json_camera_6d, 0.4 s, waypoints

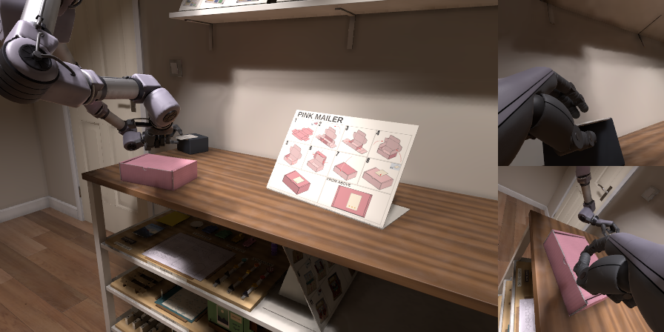R -298 -31 1049, -10 88 47, -36 -47 80, 0, tips 33 78 95, 26 110 121, 5 40 64, -11 38 59, -27 36 55. L -340 -136 1603, 92 39 8, -39 92 -7, 29, tips 15 -25 125, 22 -69 125, 5 -69 125, -11 -40 66, -27 -38 59. Base. Camera 1217, 2 -96 -29
{"right": {"position": [-0.298, -0.031, 1.049], "rotation": [-0.926, 0.090, -0.368, -0.365, -0.470, 0.804], "gripper": 0.000, "thumb": [0.033, 0.078, 0.095], "index": [0.026, 0.110, 0.121], "middle": [0.005, 0.040, 0.064], "ring": [-0.011, 0.038, 0.059], "little": [-0.027, 0.036, 0.055]}, "left": {"position": [-0.340, -0.136, 1.603], "rotation": [0.099, -0.035, -0.994, -0.390, 0.918, -0.071], "gripper": 0.029, "thumb": [0.015, -0.025, 0.125], "index": [0.022, -0.069, 0.125], "middle": [0.005, -0.069, 0.125], "ring": [-0.011, -0.040, 0.066], "little": [-0.027, -0.038, 0.059]}, "base": [0.000, 0.000, 0.000]}

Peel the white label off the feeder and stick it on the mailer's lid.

{"right": {"position": [-0.298, -0.030, 1.049], "rotation": [-0.925, 0.089, -0.370, -0.367, -0.469, 0.803], "gripper": 0.000, "thumb": [0.033, 0.079, 0.094], "index": [0.027, 0.110, 0.121], "middle": [0.005, 0.040, 0.065], "ring": [-0.011, 0.038, 0.059], "little": [-0.027, 0.036, 0.054]}, "left": {"position": [-0.341, -0.136, 1.603], "rotation": [0.099, -0.035, -0.994, -0.390, 0.918, -0.071], "gripper": 0.013, "thumb": [0.015, -0.035, 0.125], "index": [0.021, -0.061, 0.125], "middle": [0.005, -0.061, 0.125], "ring": [-0.011, -0.040, 0.066], "little": [-0.027, -0.037, 0.060]}, "base": [0.000, 0.000, 0.000]}
